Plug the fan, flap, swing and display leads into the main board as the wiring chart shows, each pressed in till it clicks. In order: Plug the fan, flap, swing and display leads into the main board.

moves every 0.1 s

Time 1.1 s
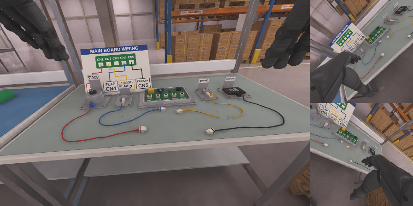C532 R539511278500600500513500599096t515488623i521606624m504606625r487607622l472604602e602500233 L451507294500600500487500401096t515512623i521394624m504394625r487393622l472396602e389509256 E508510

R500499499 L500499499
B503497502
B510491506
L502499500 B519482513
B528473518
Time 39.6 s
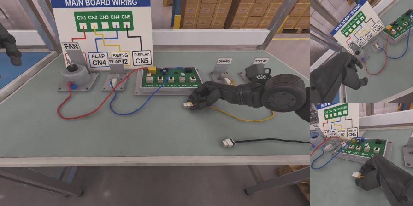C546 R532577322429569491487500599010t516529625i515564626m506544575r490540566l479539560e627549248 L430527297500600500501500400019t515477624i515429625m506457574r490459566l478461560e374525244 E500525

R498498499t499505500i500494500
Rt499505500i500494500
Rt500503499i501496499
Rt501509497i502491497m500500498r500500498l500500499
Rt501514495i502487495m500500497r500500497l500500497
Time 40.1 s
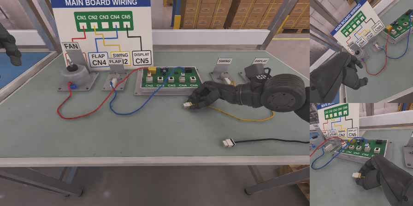C546 R531576322429570491487500599006t515531625i516560626m506544574r490540566l479539559e627549248 L430527297500600500501500400019t515477624i515429625m506457574r490459566l478461560e374525244 E500525

R500497499t501510497i501492497m500500497
R498491500500500496500m500500497r500500497l501500497
R496483502501501492500t501508498m500500497r500500497
R494474504501501487500m500500497l500500498
R493467506501501483500m500500497r500500497l500500498e483472523
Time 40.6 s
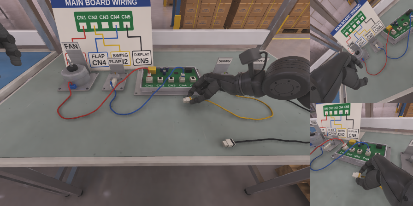C546 R530569323439579492488501599005t515532624i516560625m506544569r490540561l479539555e624545252 L430527297500600500501500400019t515477624i515429625m506457574r490459566l478461560e374525244 E500525

R491464506501502481500t501509497i501491497m500500497l500500498e479467525
R490464506502502481500m500500497r500501497l500501498e475466525
R490465506501502481500i501492498m500500497l500501498e473468524
R490466507501501481500t501509498m500500497r500501498e470466522
R488472510501501481500t501511497i502490497m500500497r500501498l500501499
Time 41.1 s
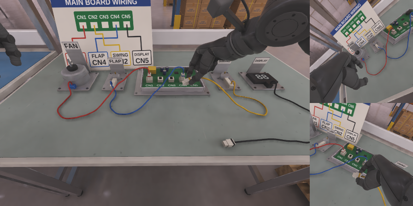C547 R526552327469595495492502600005t515532624i515561626m506544564r490541557l479541552e611528264 L430527297500600500501500400019t515477624i515429625m506457574r490459566l478461560e374525244 E500525

R484477514502501481500t501508498i502492497m500501498l500501499
R480485517502502481500t501509498i502491497r499501499
R478490521502502482500i501491497r499502499
R476494523501502482500t501511497i501489497
R475496524501502481500t501513496i501487496
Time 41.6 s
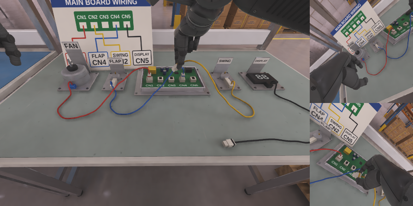C547 R518546337499600497495503600005t515532624i516560625m506545563r490543556l478542551e587514275 L430526297500600500501500400019t515477624i515429625m506457574r490459566l478461560e374525244 E500525

R475497525502501481500t502515495i502485495
R475498525502501481500t502517494i503484494e437489511
R478501523502502482500t502518494i503482493
R480505520502502482500
R485516514502501481500
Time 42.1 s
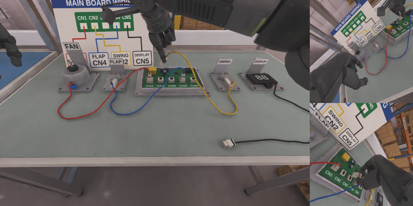C546 R506548351536593499499502600004t516533624i516560625m506545563r490543556l478542551e556510281 L430527297500600500501500400019t515477624i515429625m506457574r490459566l478461560e374525244 E500525

R489524509502501481500
R495528504502501484500e472521508
R498526501502501487500t501512496i502487496e482525508
R500520499501501491500t501507498i501492498e488521507
R500512498501500494500e492513504
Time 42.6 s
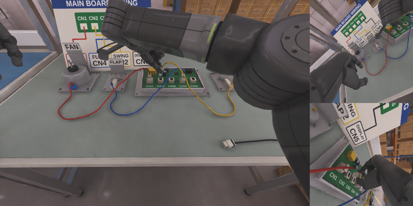C546 R504560353557582500501499600005t516533624i515561626m506545563r490543556l478542551e543520284 L431527297500600500501500400019t515477624i515429625m506457574r490459566l478461560e374525244 E500525

hold
R501501499
hold
hold
hold
hold
